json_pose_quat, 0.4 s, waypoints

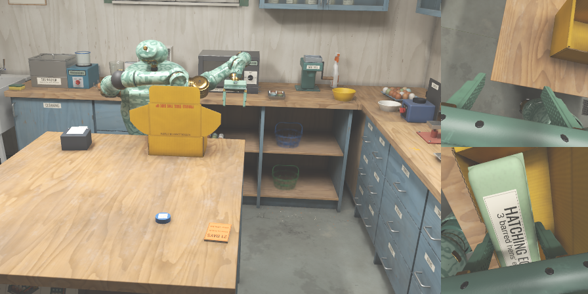R 497 119 141, -2 0 -100, 98 -17 -2, 63. L 363 406 184, 45 -9 -89, -19 -98 0, 90. Base. Camera 2524 120 764, -93 10 -35, 9 100 2
{"right": {"position": [0.497, 0.119, 0.141], "rotation": [0.007, -0.766, -0.643, 0.007], "gripper": 0.063}, "left": {"position": [0.363, 0.406, 0.184], "rotation": [0.023, 0.967, -0.095, 0.237], "gripper": 0.090}, "base": [0.000, 0.000, 0.000]}

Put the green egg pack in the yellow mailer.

{"right": {"position": [0.500, 0.124, 0.071], "rotation": [0.006, -0.766, -0.643, 0.003], "gripper": 0.061}, "left": {"position": [0.363, 0.405, 0.185], "rotation": [0.024, 0.967, -0.095, 0.237]}}
